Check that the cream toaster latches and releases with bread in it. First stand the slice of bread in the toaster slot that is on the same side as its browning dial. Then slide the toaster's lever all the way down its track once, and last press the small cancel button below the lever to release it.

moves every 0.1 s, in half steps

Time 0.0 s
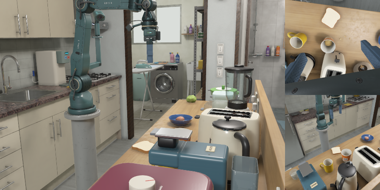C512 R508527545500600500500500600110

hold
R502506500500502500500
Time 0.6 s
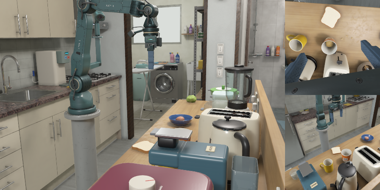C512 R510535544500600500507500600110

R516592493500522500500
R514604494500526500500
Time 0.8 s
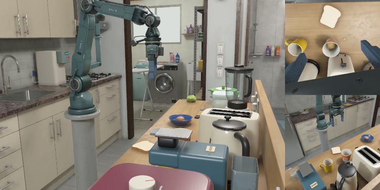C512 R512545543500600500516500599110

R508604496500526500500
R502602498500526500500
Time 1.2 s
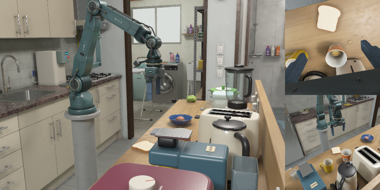C512 R512567543499600500535500594110

R486600508500526498500
R480598509500528498500
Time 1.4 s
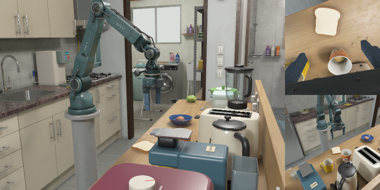C512 R510578544500600500544500590110

R472594511500528500500
R465594517500530500500
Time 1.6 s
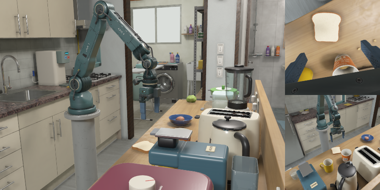C512 R507589545500600500554500584110

R459596521498532500500
R457584519498528500500
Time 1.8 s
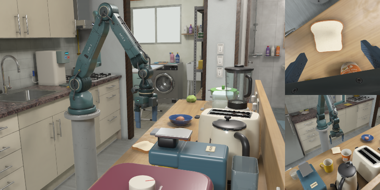C512 R502599547500600500563500578110

R461566517500522500500
R472544513500516500500
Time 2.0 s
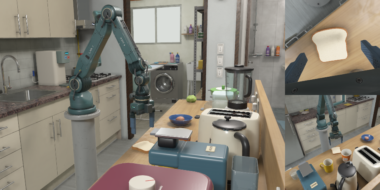C512 R498605549500600500569500573110

R482528509500512500500
R490514506
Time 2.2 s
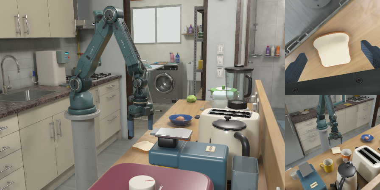C512 R497608550500600500572500570110

hold
R500502500500500500500
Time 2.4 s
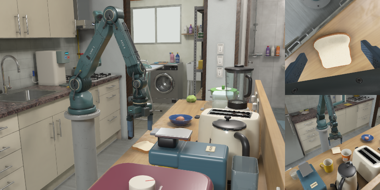C512 R496608550500600500572500570110

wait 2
R500498500
R500500498
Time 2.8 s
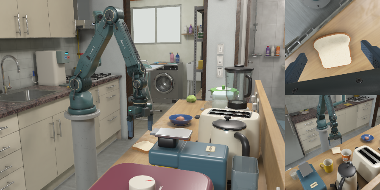C512 R497608550500600500572500570110

R504506494
R508516488
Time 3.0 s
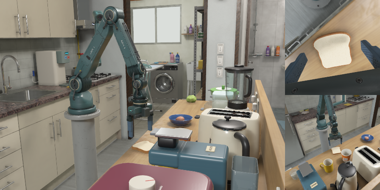C512 R497608549500600500572500570110

R515526482
R517532477
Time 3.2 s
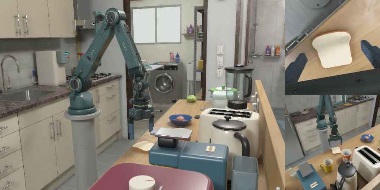C512 R498610548500600500572500570110

R517538477
R515540480
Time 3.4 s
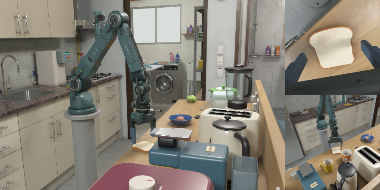C512 R500614546500600500572500570110

R510536488
R504530494
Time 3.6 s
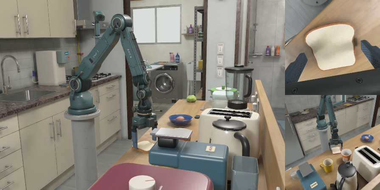C512 R501619544500600500572500570110

R502522498
R500514500500500500472
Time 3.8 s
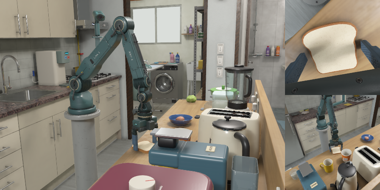C512 R502622543500600500572500570110

R500506500
hold
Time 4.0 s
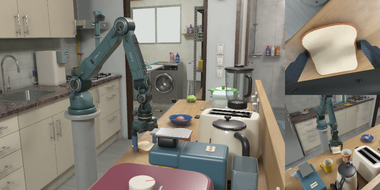C512 R502623543500600500572500570110

hold
hold
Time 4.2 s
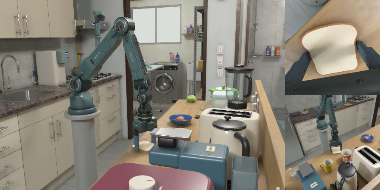C512 R502622543500600500572500570085

hold
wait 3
R498500498
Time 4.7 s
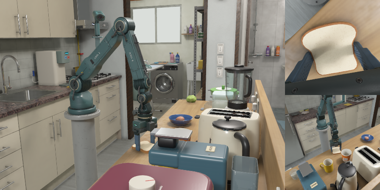C512 R502622543500600500572500570082

R496500494500502500500
R486500486500506500500
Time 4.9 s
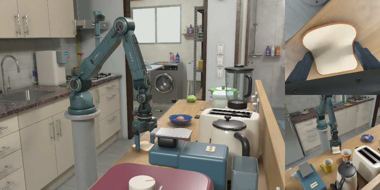C512 R501622543500600500572500569082

R477500475500510500500
R469500465500512500500
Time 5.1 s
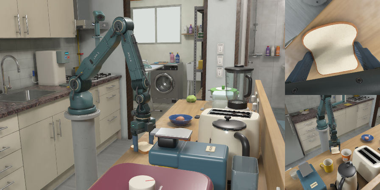C512 R500622541500600500574500568082

R463500459500514500500
R461500457500514500500
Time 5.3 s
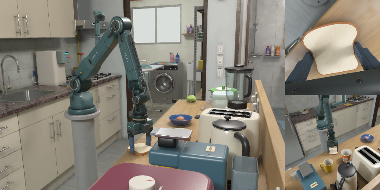C512 R495622536500600500578500563082

R463500457500514500500
R463500457500516500500
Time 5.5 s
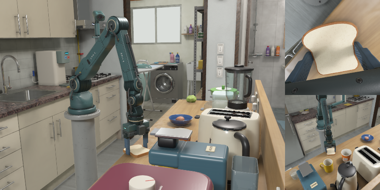C512 R491622531500600500581500559082

R461500457500516500500
R461500457500514500500
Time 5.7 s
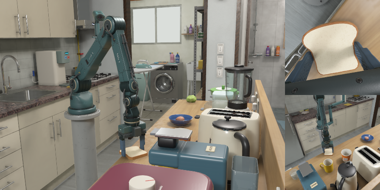C512 R487622527500600500584500554082

R463500459500514500528
R471500467498512502500
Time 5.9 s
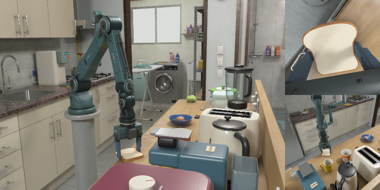C512 R484622523500600500586499551082

R481500477498508502500
R490500488500504500500
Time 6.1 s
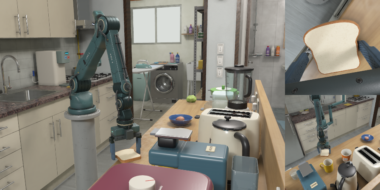C512 R481622519500600500589500546110

hold
hold
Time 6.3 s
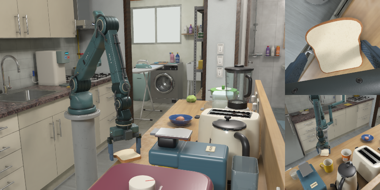C512 R480622519500600500589500546110

R502498500
R500490500
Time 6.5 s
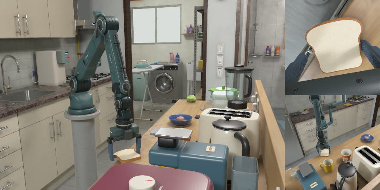C512 R480622519500600500589500546110

R500480502500502502470
R498472504498510504500
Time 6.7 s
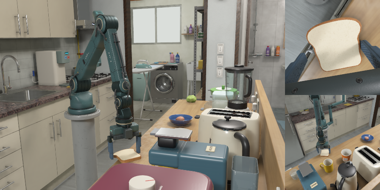C512 R480620519500600500589500545110

R498468506494520506500
R496474510490534512500
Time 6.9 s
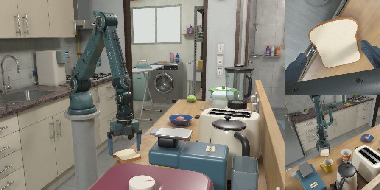C512 R480617520498600498592503539110

R494484514483550517500
R493490518475562519500
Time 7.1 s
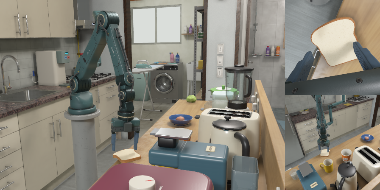C512 R480615521493600495596508527081

R493490518467570517500
R495488516462572511500
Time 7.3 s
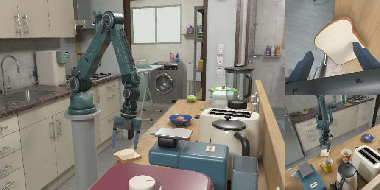C512 R479614523481597486598518495080

R496488514458570507500
R496492512454566500500
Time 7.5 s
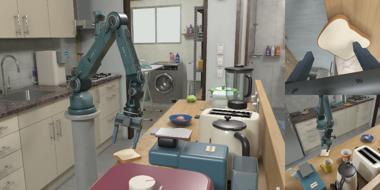C512 R478613524474594477593518468080

R496498514450562496500
R496506514448556490500
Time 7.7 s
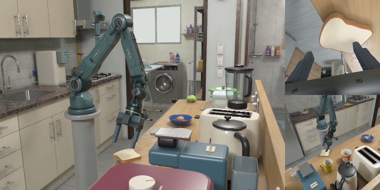C512 R478612526468589467583509445080

R496512514446552484500
R498514514445546476500
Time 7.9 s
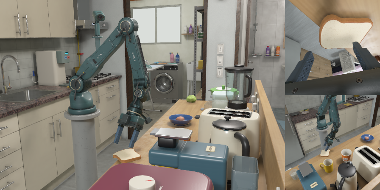C512 R478613527466585459574497433080

R500512514445540472500
R504508512447534468500
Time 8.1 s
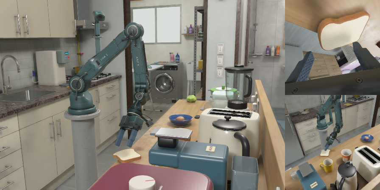C512 R477615529466576445558471424080

R506502510447528462500
R508500508455520464500
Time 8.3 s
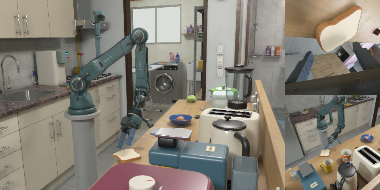C512 R478615530469569434545449426080

R508500506469514473500
R506500502483508483500
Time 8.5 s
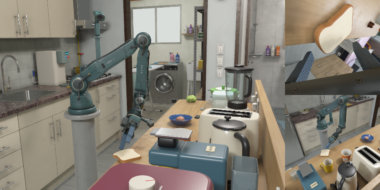C512 R479615531473563427535436431080

hold
hold
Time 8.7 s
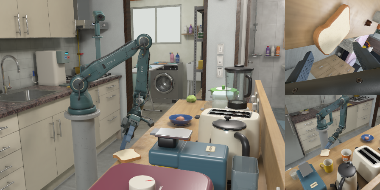C512 R479615531474562426532433433080

hold
R498506496
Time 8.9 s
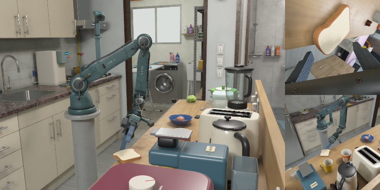C512 R479615531474562426532433433080

R494512488
R491520478
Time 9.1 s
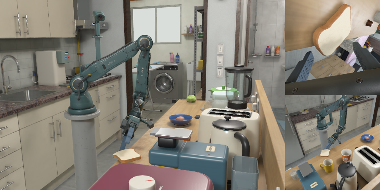C512 R478617529473562426532433433080

R489528470
R487532468
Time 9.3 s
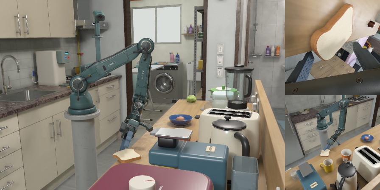C512 R477620525473562426532433433080

R487532468
R491524476
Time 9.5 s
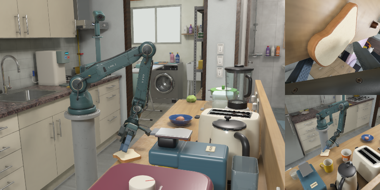C512 R476623522473562426532433433080

R495514484500500500492
hold
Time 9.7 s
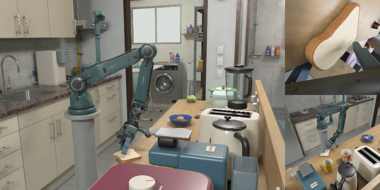C512 R475624521473562426532433433080

R500498498500500500477
R500492500
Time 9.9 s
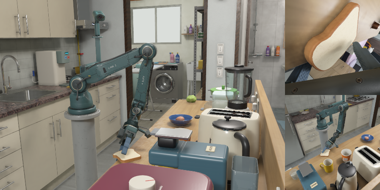C512 R475624521473562426532433433080

R500488500500500500465
R500486500
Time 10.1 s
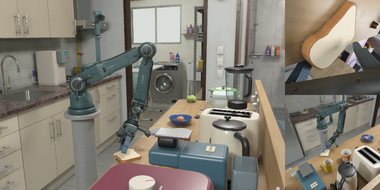C512 R475623521473562426532433433079

R500484500500500500460
R500482500500500500467
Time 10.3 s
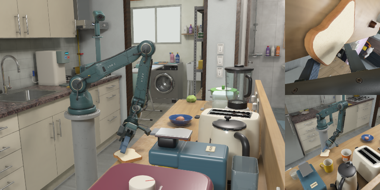C512 R475621521473562426532433433038

R500482500500500500480
R502480500
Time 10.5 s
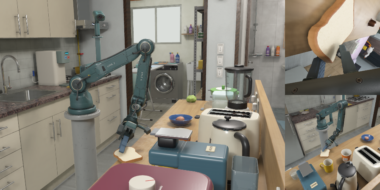C512 R475619521473562426532434433028

R506476498498500500480
R502482500
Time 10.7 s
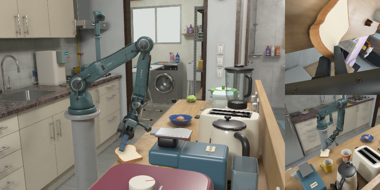C512 R475617521473561426532433433008

R500488498
R500492498
